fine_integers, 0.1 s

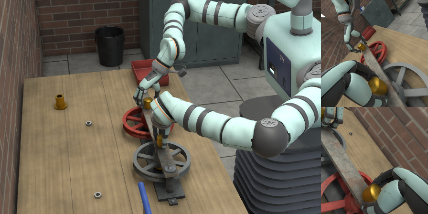R 514 -110 114, -1 0 -100, 97 23 -1, 36, tips 13 15 104, 18 63 105, 4 63 105. L 515 112 115, 0 1 -100, -7 100 1, 35, tips 12 -15 104, 18 -63 105, 3 -63 106. Base. Camera 760 1247 970, -18 -83 -53, -98 21 0
51369,-11021,11421,-19422,-24553,91,3552,1295,1511,10417,1775,6323,10547,364,6324,10498,51539,11217,11532,1074,-31367,-187,3538,1246,-1517,10447,1814,-6326,10514,328,-6304,10557,0,0,0

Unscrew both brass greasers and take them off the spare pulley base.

51432,-10990,11446,-24695,-19401,127,3560,1280,1526,10417,1807,6331,10545,367,6308,10497,51472,11166,11562,-6143,-30773,-55,3561,1233,-1534,10447,1816,-6390,10513,330,-6295,10561,8,6,1
